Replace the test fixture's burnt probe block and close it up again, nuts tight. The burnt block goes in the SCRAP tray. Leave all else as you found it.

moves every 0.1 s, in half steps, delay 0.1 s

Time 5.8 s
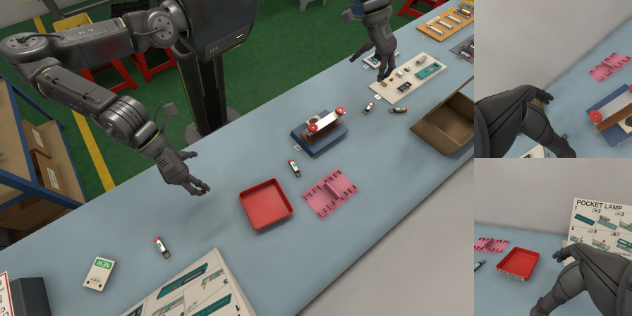C562 R477624306551583524531508405081t513489603i520589604m505590605r491534556l482532550e384586359 L593610378500600500438500579081t513511603i520411604m505410605r491466556l482468550e596565471

R702526591533470474500e618606404
R720504615523460485500e650570399
R723486637513454495500e673528403
R711476656501450504500e688488414
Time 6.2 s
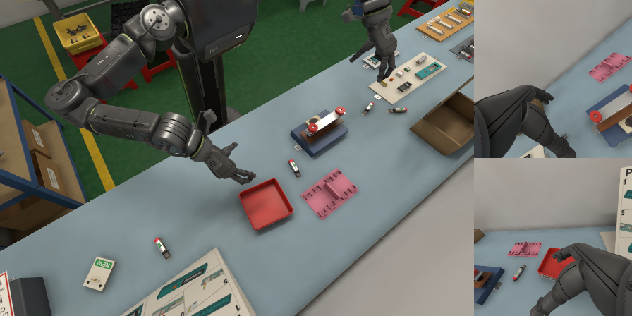C562 R507630318558566547546521414081t513489603i520589604m505590605r491534556l482532550e400606344 L593610378500600500438500578081t513511603i520411604m505410605r491466556l482468550e596565471

R688472664489450515500e694450431
R659476664476454522500e690414450
R627484650465458528500e679388475
R598492628454466531500e666366500
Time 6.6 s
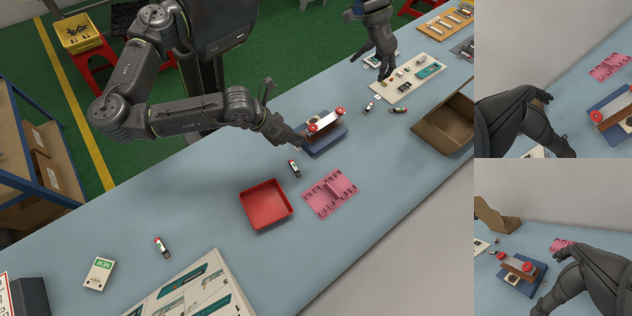C562 R538627344539570559566523429081t513489603i520589604m505590605r491534556l482532550e430601332 L594610378500600500438500578081t513511603i520411604m505410605r491466556l482468550e596565471

R571500599448474532500e648360523
R550504569441482529500e628360541
R533504540441488527500e606368554
R520502516442494523500e588380563
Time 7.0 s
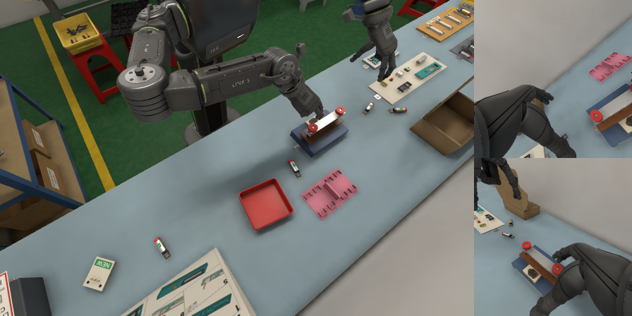C562 R552627362516589543574517436081t513489603i520589604m505590605r491534556l482532550e455580333 L594610378500600500438500578081t513511603i520411604m505410605r491466556l482468550e596565471

R510498500447498520500e569394565
R504494489452500517500e555412562
R500492484462502513500e540432553
R499492484471502508500e527452541
